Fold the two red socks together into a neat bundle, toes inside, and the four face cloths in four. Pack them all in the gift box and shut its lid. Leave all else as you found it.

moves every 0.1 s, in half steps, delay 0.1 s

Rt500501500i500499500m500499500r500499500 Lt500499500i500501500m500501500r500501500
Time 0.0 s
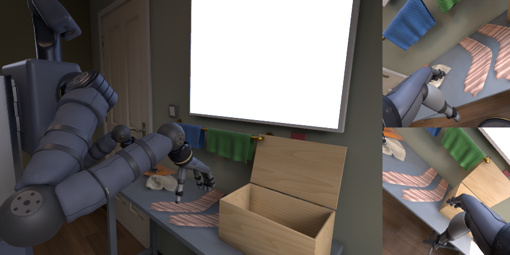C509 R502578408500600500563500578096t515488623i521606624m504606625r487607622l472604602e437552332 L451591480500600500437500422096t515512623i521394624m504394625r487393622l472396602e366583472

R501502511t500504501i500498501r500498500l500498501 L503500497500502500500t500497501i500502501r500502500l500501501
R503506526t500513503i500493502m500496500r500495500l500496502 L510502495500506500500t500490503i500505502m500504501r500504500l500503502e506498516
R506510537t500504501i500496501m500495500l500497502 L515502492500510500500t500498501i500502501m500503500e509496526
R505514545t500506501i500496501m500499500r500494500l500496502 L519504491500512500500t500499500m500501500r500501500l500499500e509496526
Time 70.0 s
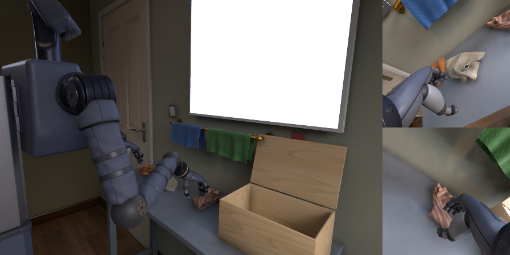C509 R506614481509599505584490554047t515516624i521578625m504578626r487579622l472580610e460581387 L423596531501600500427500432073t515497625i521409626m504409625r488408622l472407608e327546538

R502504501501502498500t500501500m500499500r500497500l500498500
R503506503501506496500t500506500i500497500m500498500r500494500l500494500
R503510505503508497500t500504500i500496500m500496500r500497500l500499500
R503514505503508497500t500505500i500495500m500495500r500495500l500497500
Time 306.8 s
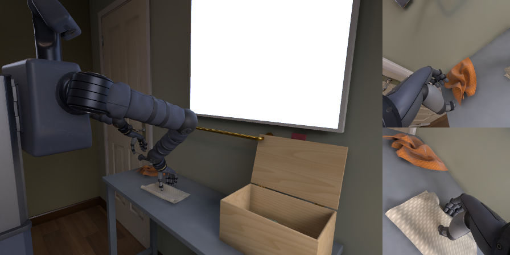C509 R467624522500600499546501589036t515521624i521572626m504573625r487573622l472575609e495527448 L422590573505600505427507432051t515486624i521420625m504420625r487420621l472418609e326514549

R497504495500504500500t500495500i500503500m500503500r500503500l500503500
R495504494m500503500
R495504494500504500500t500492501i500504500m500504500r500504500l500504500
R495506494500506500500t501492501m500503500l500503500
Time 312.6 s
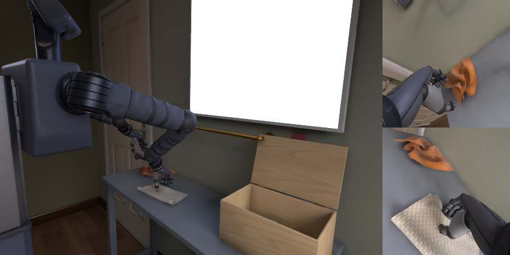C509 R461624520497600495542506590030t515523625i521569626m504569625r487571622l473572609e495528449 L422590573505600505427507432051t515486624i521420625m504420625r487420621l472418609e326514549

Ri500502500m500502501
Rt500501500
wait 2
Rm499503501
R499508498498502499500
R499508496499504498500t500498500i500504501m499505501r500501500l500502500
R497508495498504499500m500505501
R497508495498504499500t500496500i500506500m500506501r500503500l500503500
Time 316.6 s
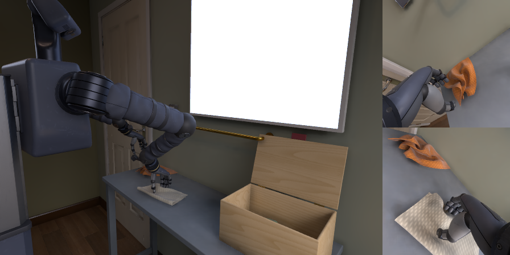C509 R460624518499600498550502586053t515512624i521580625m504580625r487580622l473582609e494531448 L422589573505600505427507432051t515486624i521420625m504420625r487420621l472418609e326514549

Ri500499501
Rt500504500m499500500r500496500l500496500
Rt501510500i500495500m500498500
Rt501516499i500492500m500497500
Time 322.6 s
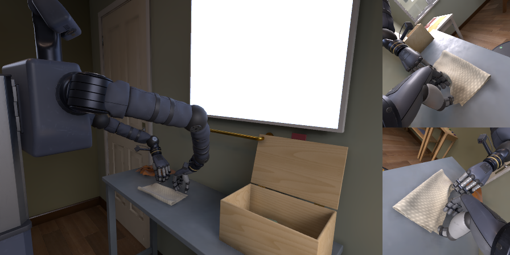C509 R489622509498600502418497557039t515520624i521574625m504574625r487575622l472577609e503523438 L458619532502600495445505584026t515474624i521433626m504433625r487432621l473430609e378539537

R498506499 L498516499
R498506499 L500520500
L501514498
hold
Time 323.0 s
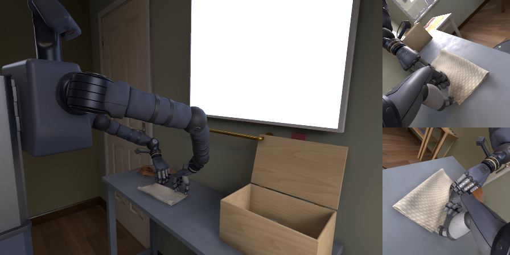C509 R489623509498600502418498557039t515520624i521574625m504574625r487575622l472577609e503525438 L458623532502600495446505584026t515474624i521433626m504433625r487432621l473430609e380541535

R500500500
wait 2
L500502500
R500502500
R500504500 L500502500
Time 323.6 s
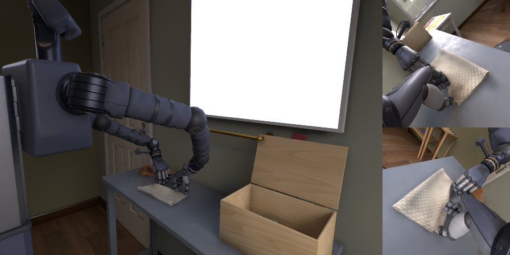C509 R489623509498600502418498557039t515520624i521574625m504574625r487575622l472577609e503525438 L458623532502600495446505584026t515474624i521433626m504433625r487432621l473430609e380541535

L500502500
R500502500 L500504500
R500504500t500501500i500498500m500498500r500497500l500498500 Lt500498500i500502500m500502500r500501500l500502500
Rt500505500r500494500l500494500 L501502498t500495499i500504499r500506500l500506500
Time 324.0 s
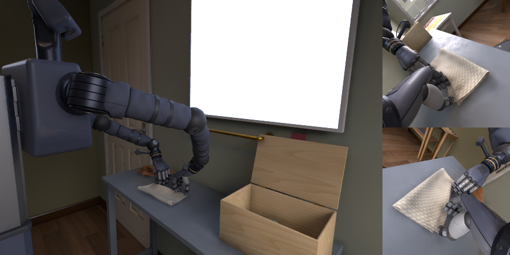C509 R489624509498600502418498557039t515520624i521574625m504574625r487575622l472577609e503525438 L458624532502600495446505584026t515474624i521433626m504433625r487432621l473430609e381542535

Rt501513498i500494499m500496499 L501504498t501487497i500508498m500503499l500506500
R500504500t502520495i500490498m500495498r500496500l501495500 L501504496t501481494i500511497m500505498r500505500l500505500
Rt501518496i500490498m500494499r500497500l501497500 Lt501484495r500503500l500503500
R500504500i500491498m500495499r500496500l500496500 L501502498i499507498m500504499r500503500l500502500
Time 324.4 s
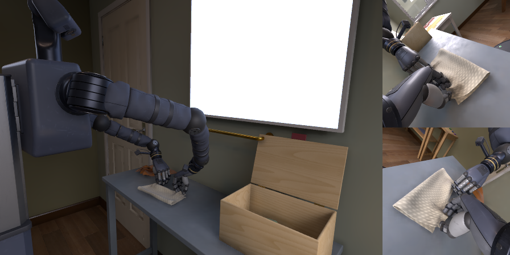C509 R489624509498600502418497557018t516535621i521567624m504569624r487568622l472570609e502526438 L458624531502600495446505584004t516459620i521441624m504437624r487438621l472437609e381542534

Rm500496500r500496500l500496500 L502504499m500503500l500503500
Rt499488504i500504501m500501501r500498500l500498500 L503504497t501495499i500506499r500502500
Rt499489504i500505502r500498500l500498500 L503504497m500502500r500502500l500502500
R502504499t500499501i500500501m500500501 L503504497t501494498i500507498r500502500l500502500
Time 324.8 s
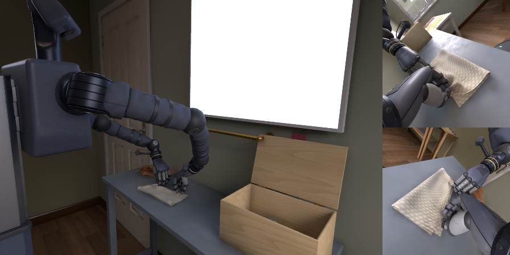C509 R489624509498600502418497557014t516536622i521564624m504566624r487565622l472566609e502526439 L458624531502600495446505584000t516456620i521442624m504441624r487441622l472440609e381542534

Rt501511497i500494499m500497499 L502504494t501493498i499507498m500503500r500503500l500503500
Rt501514495i500492498m500495499r500498500l500498500 L502506494
Rt501512496 L503506497t501492498i500508498r500502500
Ri499494499m500497500r500498500l500498500 L503506497t501491497m500502499r500502500l500501500
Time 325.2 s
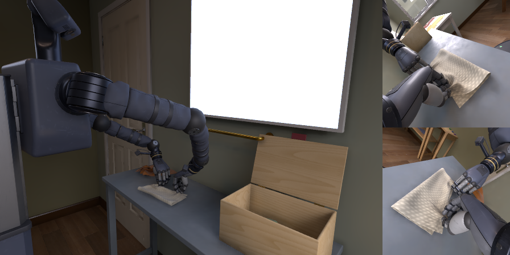C509 R489624509498600502418497557003t516544620i521562624m504563624r487563622l472564609e502526439 L459624531502600495446505584000t516456621i521443624m504443624r487444622l472443609e381542534

Rr500498500l500498500 L504506495i500508497m500503499l500501500
Ri499493498m500497499 Lt501490496i499509497r500502500l500502500
Rt501506498i500493498m500497499r500498500l500498500 L502506494
hold
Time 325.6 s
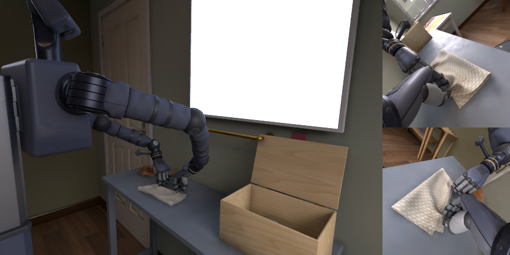C509 R489624509498600502418497557001t516545620i521562624m504561624r487560622l472562609e502526439 L459624530502600495446505584000t516456621i521444624m504445623r487446622l472444609e382542534

Ri500492498 Lm500502500
Rt501506498m500497500r500499500l500499500 Lt501489496l500501500
Lr500501500
Rt501507498r500499500 Li499509497
Ri499491498m500497499r500499500l500499500 Li499510497m500502499
Rt502508497r500499500
Rm500496499r500498500l501498500 L502506499t501488495r500501500l500501500
Rt502509497i500491497 Li500510496
R502506499 Lm500502499
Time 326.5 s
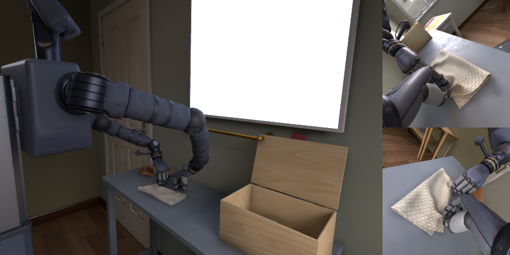C509 R489624509498600502418497557000t515545621i520561625m504559624r487557622l472559609e502526438 L459624530502600495446505584000t516457622i520444625m504446624r487448622l472446609e382542534

R501500496498504499500i500490497r500499500l500499500 L500506500500494500500
R498492493500508500500t502510496m500496499 L498504501502488501500
R497484491500508500500r500499500l500499500 L495502503502484501500
R497480491500508500500i499490497m500496498r500499500l500499500 L494500505502482501500
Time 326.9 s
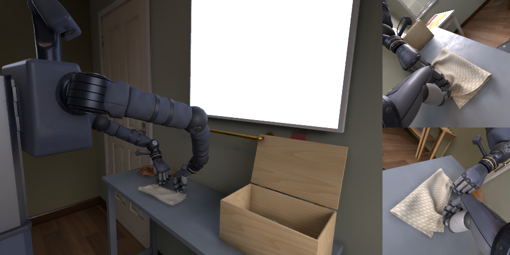C509 R488623508498600502420497561000t515546621i521560625m504559625r487556622l473558609e504524437 L459624530503600496441505581000t516456622i521444625m504448623r487449622l472447609e380542535

R496476493500506500500t502510496m500496498r500499500l500499500 L493498504502482501500
R493476490500504500500 L492494506500482500500
R493474488m500496499r500499500l500499500 L494490507500482500500
R492472483t503511496 L496486505502484501500
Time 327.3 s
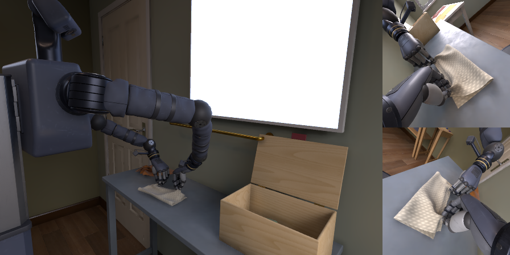C509 R487617505498600502423497564000t514546621i521559625m504556624r487555622l473557609e507517433 L458623531503600497429504570000t516456622i521443625m504448623r487449622l472447609e373540539

R492472483i500489496 L497482503502488501500
R492472483m500498499r500499500l500499500 L495480503500490500500
R491472481t503511495 L493478502
R489470480r500499500l500499500 L490474497500498500500e485476514
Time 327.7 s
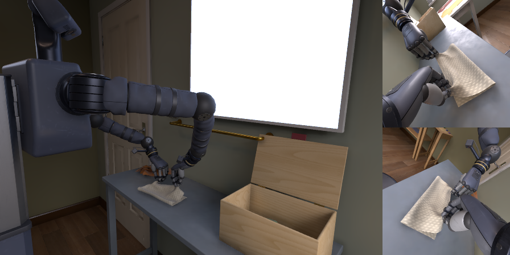C509 R486612502498600502423497564000t515550620i521556624m504555624r487554622l472556609e509512430 L457619532503600498424503565000t516456622i521443625m504448623r487449622l472447609e370538541

R487470480t502507497e511476476 L484464491e482470520
R485470479t500489504i499502501m500502502r500498500l500499500e510480474 L478458483e471470521
R488478484t500493505i499498501m500498502r500494500l500495500 L482470484e477476516
R494490492t501494504r500498500l500498500 L492488493
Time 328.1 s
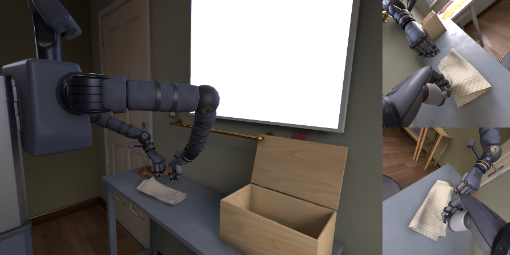C509 R483605498498600502423497564000t514547622i521557625m504556625r487552622l472554609e512506425 L453611529503600498424503564000t516456622i521443625m504448623r487449622l472447609e364532545

Ri500495500m500495500 L498498499
Rt501501499m500499499
Rt501510496i500495498m501497498
Rt502517493i499492496m501496498
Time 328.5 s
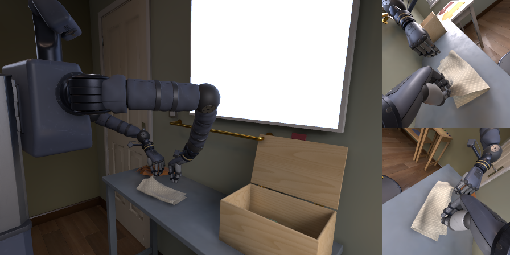C509 R483605497498600502423497564000t515542624i521554626m504552625r487551622l472553609e512505424 L453611529503600498424503564000t516456622i521443625m504448623r487449622l472447609e363530546

Rt502520492i499490496m501495498
R501500504t502513495i499492497m500497499r500501500l500501500
R505502510500498500500t501501499i500497499m500501500r500504500l500504500 L500502500
R506506514500496500500t500488501i500505500m500508501r500508500l500507500 L502504501
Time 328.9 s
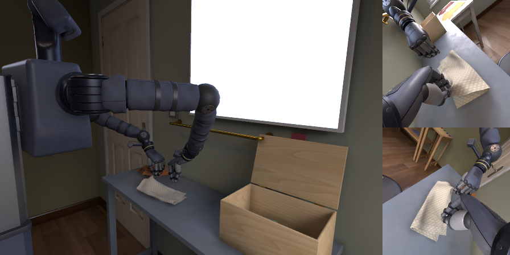C509 R483605498498600502423497564000t515546623i521554626m504551625r487551622l472553609e512505425 L453611529503600498424503565000t516456622i521443625m504448623r487449622l472447609e363530546

R508508517500494500500t500492500i500502500m500504500r500504500l500504500 L502504501
R508508517500494500500t500487500i500509500m500510500r500508500l501507500 L500504500
R507508519500494500500t500495500i500503500m500503500r500503500l500504500 L500504500
R507510519500494500500t500491501i500508500m500508500r500509500l500507500 L502504499
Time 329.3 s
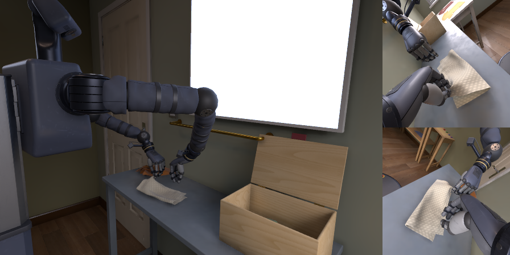C509 R485606502498600502420497560010t515535624i521560625m504560625r487559622l473561609e511508428 L453612529503600498424503565000t516456622i521443625m504448623r487449622l472447609e364531546

R509512519500494500500t500496501i500503500m500504500r500504500l500505500 L502504499
R509514519500496500500t500493500i500506500m500507500r500507500l500507500 L502506499
R505514518500496500500t500497500i500502500m500502500r500502500l500503500 L502506499
R505514518500494500500t500495500i500505500m500504500r500505500l500505500 L501504498
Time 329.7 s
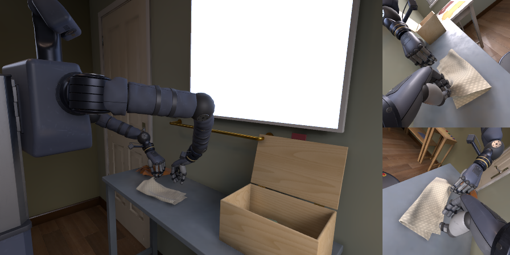C509 R486609506498600502418497557023t515528624i521566625m504566625r487566622l473568609e509513432 L454613529502600498424503565000t516456622i521443625m504448623r487449622l472447609e364532545

R506516516501494498500i500503500r500503500 L500504500
R504518514501494498500t501497500i500504500m500504500r500504500l500504500 L502504501
R503520511500496500500t501497500l500503500 L502504501
R501518511500496500500i500502500m500502500 L502504499
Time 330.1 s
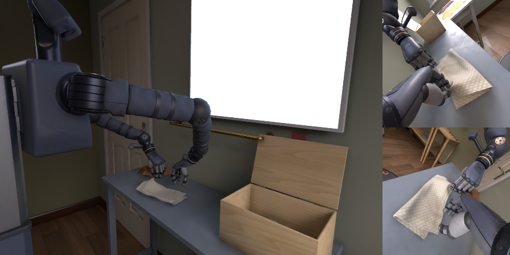C509 R487613509498600501415497553031t515524624i521570625m504570625r487571622l472572609e506517436 L454614529503600498424503565000t516456622i521443625m504448623r487449622l472447609e365533545

R502516509500496500500t500499500 L501504498
R502514509 L500504500
R500514506500498500500
hold
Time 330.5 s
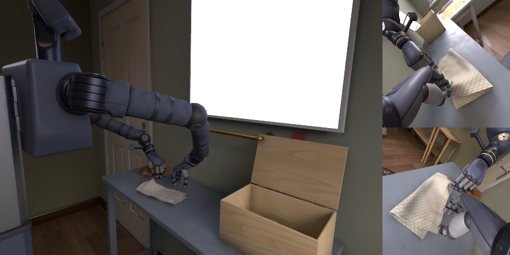C509 R488617511498600501414497551034t515522624i521571625m504571625r487571622l472574609e503521439 L454615529503600498424503565000t516456622i521443625m504448623r487449622l472447609e365533545

R500502500
hold
hold
R500504500
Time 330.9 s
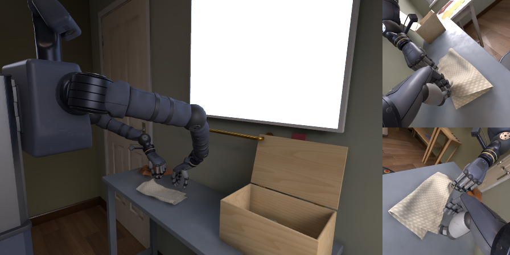C509 R488617512498600501414497551034t515522624i521571625m504571625r487571622l472574609e503522440 L454615529503600498424503565000t516456622i521443625m504448623r487449622l472447609e365533545

R500508500 L500500500
R500510500502500501500
R502510499t500501500i500499500l500499500
R502512499501500502500m500499500
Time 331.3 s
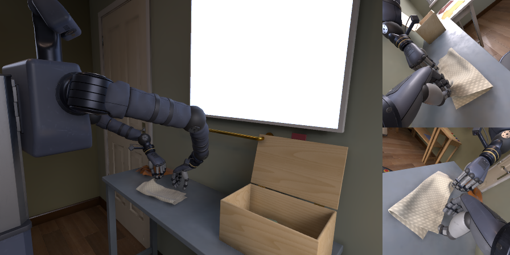C509 R488619512497600502414497551034t515522624i521571625m504571625r487571622l472574609e502524440 L454615529503600498424503565000t516456622i521443625m504448623r487449622l472447609e365534544

R501514498m499500500r500499500
R501514498m500499500
R500512500502498501500
R500510500
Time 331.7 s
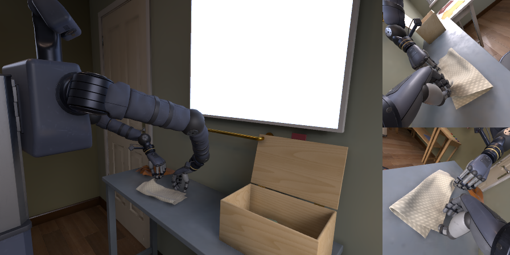C509 R488622511496600502414495550032t515523624i521570625m504571625r487571622l472573609e501527440 L454615529503600498424503565000t516456622i521443625m504448623r487449622l472447609e365534544

R501508498
R500504500
R500502500
hold
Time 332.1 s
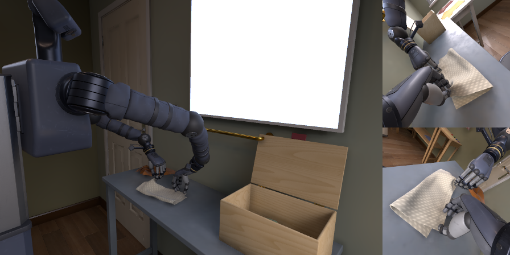C509 R488623511496600503413495550032t515523624i521570625m504570625r487570622l472573609e500529440 L454615529503600498424503565000t516456622i521443625m504448623r487449622l472447609e365534544

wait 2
R500500500
R500502500
hold
R498502499
hold
R500504500t500503500i500497500m500497500r500497500l500497500
R498504501t500507499i500496499m500499500r500495500l500494500
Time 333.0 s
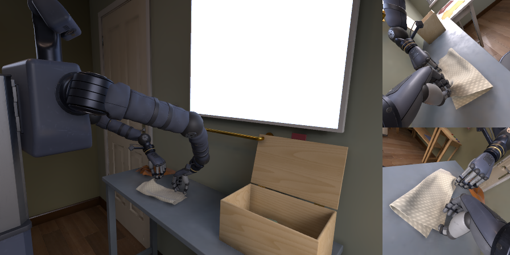C509 R488624511496600503413495550032t515523624i521570625m504570625r487570622l472573609e500529440 L454615529503600498424503565000t516456622i521443625m504448623r487449622l472447609e365534544

R495504503t501515497i500492498m500497499r500495500
R495504503t501520494i500490497m500495498r500496500l500495500
R495502503r500497500
R495502503t501509497i500495499m500496499r500497500l500497500
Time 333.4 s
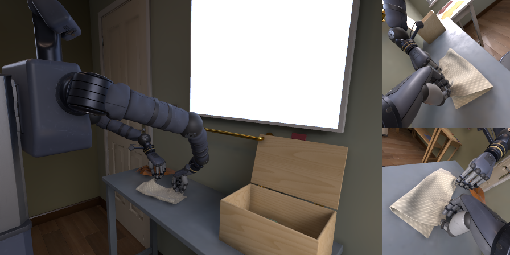C509 R487624512496600503413495550008t516540620i521560623m504565624r487565622l472566610e500529441 L454615529503600498424503565000t516456622i521443625m504448623r487449622l472447609e365534544

R493502502i500497500m500497500r500497500l500498500
R493502502t500502500l500498500
R501500498t498489506i500503503m500499502r500498500l500498500
Ri500503503m500499502
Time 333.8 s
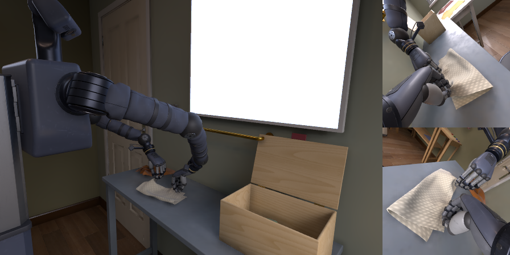C509 R486625512496600503413495550000t516545619i521557623m504562623r487561622l472563609e499530441 L454615529503600498424503565000t516456622i521443625m504448623r487449622l472447609e365534544

R502500499t499491504m500498501
Rt500502500i500499500r500495500l500496500
Rt501510497i500494498m500496499l500495500
Rt501513495i500493497
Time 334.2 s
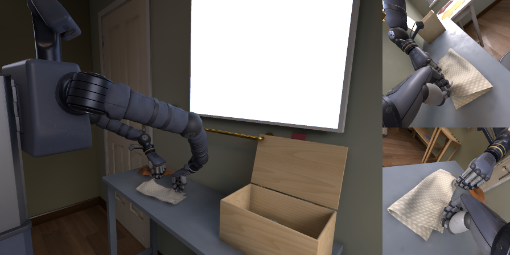C509 R487624512496600503413495550004t516540623i521558625m504560625r487558622l472560610e500529441 L454615529503600498424503565000t516456622i521443625m504448623r487449622l472447609e365534544

R500498500t501505498i500497499m500498499r500500499l500499500
R500494500t500493502i500503501m500502501r500504500l500504500 L500500500499500498500
R500492500t500487503i500505501m500503501r500505500l500505500 L500500500497500497500
R500490500t499487503i500506501m500504501r500506500l501506500 L500502500497500497500
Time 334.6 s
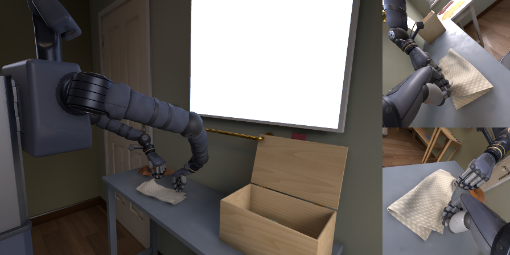C509 R487624512496600503413495550000t516542622i521557624m504558625r487558622l472560610e500529441 L454615529504600497424505565000t516456622i521443625m504448623r487449622l472447609e365534544

R502490501 L500502500497500495500
R502490501t500494500i500505500m500505500r500504500l500505500 L500500500497500495500
R498494499t500496500i500503500r500503500 L500500500497500497500
R496496501t500496500i500504500m500504500r500504500l500504500 L500502500495500496500
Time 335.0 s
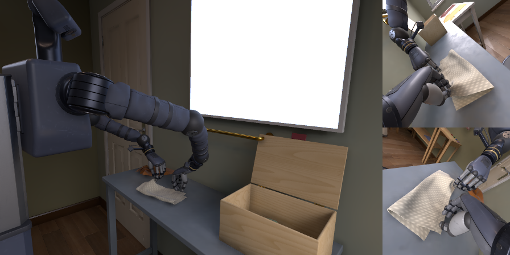C509 R487622512496600503413495550017t515531624i521563625m504563625r487564622l472566610e501527440 L454615529507600495424508564000t516456622i521443625m504448623r487449622l472447609e364536544

Rt500495500i500505500m500505500r500505500l500505500 L500502500495500494500
R497498503499498498500t500495500i500505500m500505500r500505500l500505500 L500500500495500494500
R494498505t500492500i500507500m500507500r500507500l500507500 L500500500495500494500
R493496504t500495500i500504500m500504500r500504500l500504500 L500502500495500494500
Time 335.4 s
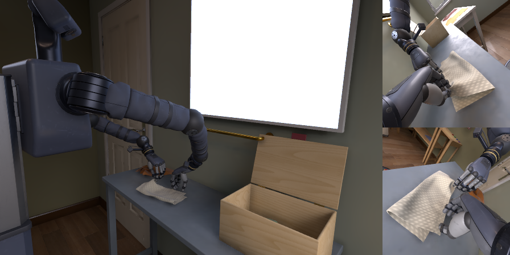C509 R486621513497600502413496549029t515525624i521569625m504569625r487570622l472572610e501527441 L455615529510599491424513564000t516456622i521443625m504448623r487449622l472447609e362538543

R493496504498500499500t500492500i500508500m500507500r500508500l500507500 L500502500495500494500
R494498505t500496500i500504500m500504500r500504500l500504500 L500502500497500495500
Rt500494500i500506500m500506500r500506500l500506500 L500502500497500497500
R498500501501500498500 L500500500495500496500
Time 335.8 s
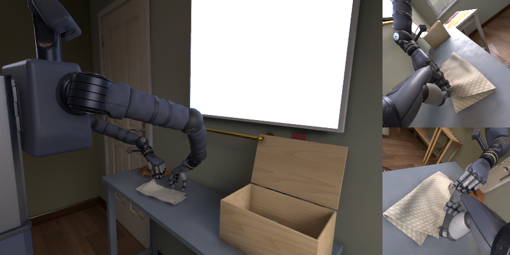C509 R485621513497600501413497549043t515518624i521576625m504576625r487577622l472579610e500526442 L455616529514598489425518564000t516456622i521443625m504448623r487449622l472447609e361541542

L500500500495500494500
R500502500 L498502499497500495500
R500506500 L500502500497500495500
R498508499 L500502500495500496500
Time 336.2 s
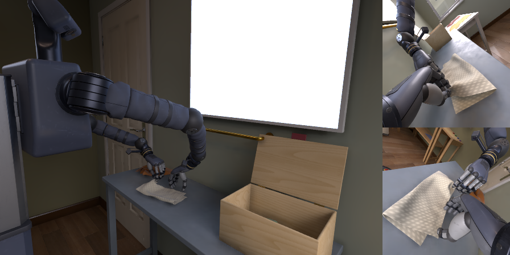C509 R485621514498600502413498549049t515515624i521579625m504579625r487580622l472582610e500526442 L455616528518597485426523563000t516456622i521443625m504448623r487449622l472447609e360543541

R500508500 L500502500497500497500
R500508500 L500500500497500497500
R498508499 L500500500497500497500
R498508499
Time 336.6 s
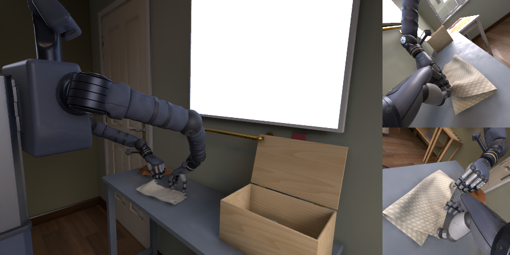C509 R485623514498600502413497549050t515515624i521579625m504579625r487580622l472582610e499527443 L455616529520596482426527562000t516456622i521443625m504448623r487449622l472447609e359544540

hold
hold
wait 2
R502504501
Rt501499501
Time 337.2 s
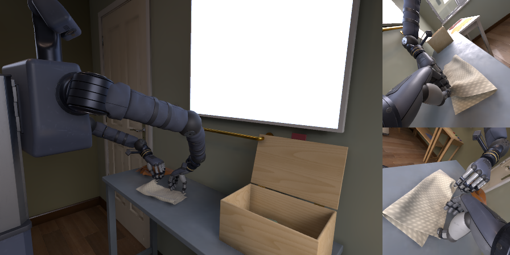C509 R484624514498600502413497549050t515515624i521579625m504579625r487580622l472582610e499528443 L455616528520596482427527562000t516456622i521443625m504448623r487449622l472447609e359545540

R501504498
Ri499500501
R501506498t501500500m500499500r500499500l500501500
Rt500505499i500498500r500494500l500494500
R498506499t501513498i500494499m500497499
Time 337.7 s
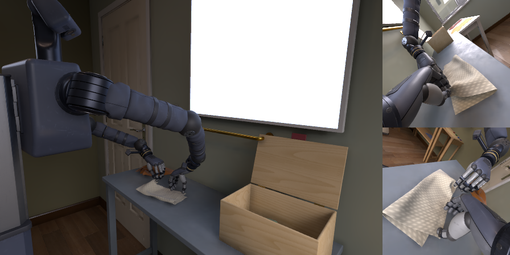C509 R485624514498600502413498549049t515515625i521579626m504579625r487579622l472582610e499528443 L455616528520596482427527562000t516456622i521444625m504448623r487449622l472447609e359545540

Rt501520496i500489498m500495499
R498506501t501519496i500489498m500494499r500497500l500497499
R498504501t501514497i500490498m500494499r500496500l500496500
R498504499t501508498i500492499m500494499r500495500l500495500
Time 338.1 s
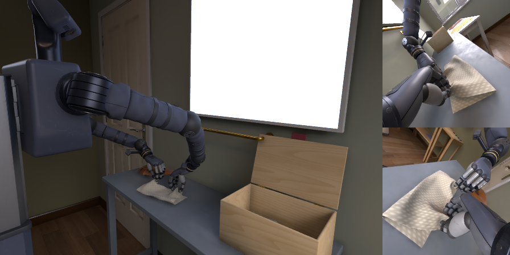C509 R484624514498600502413497549022t516534621i521570624m504573624r487573622l472575609e498529443 L455616528520596482427527562000t516456622i521444625m504448623r487449622l472447609e359545540

R498504499t500506500i500494500m500494500r500495500l500495500
R498504499t500504500i500494500m500495500r500495500l500495500
R498506499t500504499i500495499m500496500r500495500l500496500
R498508499t500504499i500494499m500496500r500495500l500495500
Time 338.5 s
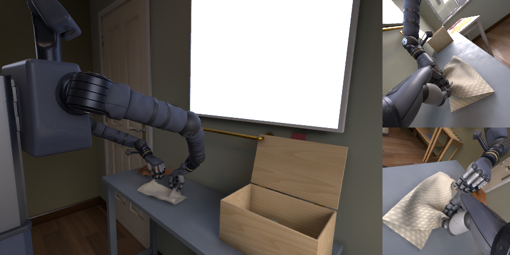C509 R483624514498600502413497549008t516541620i521563624m504566624r487567622l472569609e498529443 L455616528520596482427527562000t516456622i521444625m504448623r487449622l472447609e359545540

Rt500504499i500495499m500496500r500496500
R500506500t500504499i500495500r500497500l501497500
R500508500t500505499i500495500m500497500r500498500l501497500
Ri500494499r500498500
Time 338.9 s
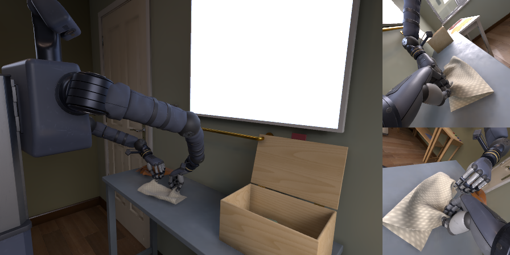C509 R483624515498600502413497549003t516543620i521560623m504562624r487562622l472564609e498529444 L455616528520596482427527562000t516456622i521444625m504448623r487449622l472447609e359545540

R498508499t500506498m500497499r500497500l500497500
R498508499t500507497i500493498m500497499
R498508499498498499500t501507498r500498500l500498500
R498506499
Rm500497500r500499500l500499500
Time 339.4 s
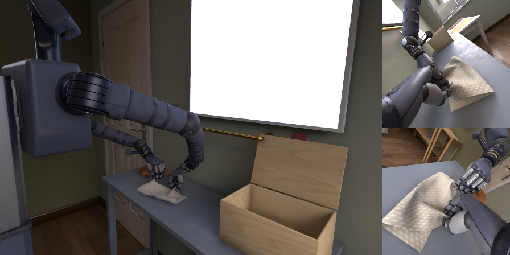C509 R483624515498600502413497549001t516543620i521559624m504561624r487559622l473561609e498529444 L455616528520596482427527562000t516456622i521444625m504448623r487449622l472447609e359545540

R496506499t501508497i499494499r500499500l500499500
Rm500496499r500499500l500499500
Rt501509497i499493499r500498500l500499500
Ri500493498l500498500
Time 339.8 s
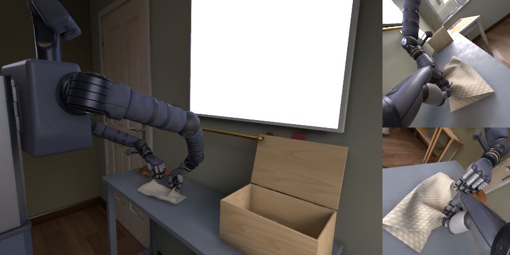C509 R482624515498600501413497549001t516543621i521558624m504559624r487557622l473559609e497529444 L455616528520596482427527562000t516456622i521444625m504448623r487449622l472447609e359545540

Rt501510496m500496499
Rt501511496i500493498r500499500
hold
Rr500499500l500499500
Ri499492497m501495498
Rr500499500
R499506498500502500500t501512495 L504498501500498500500
R501500496501504502500 L506494500
R502496492503504505500 L508488500502498501500
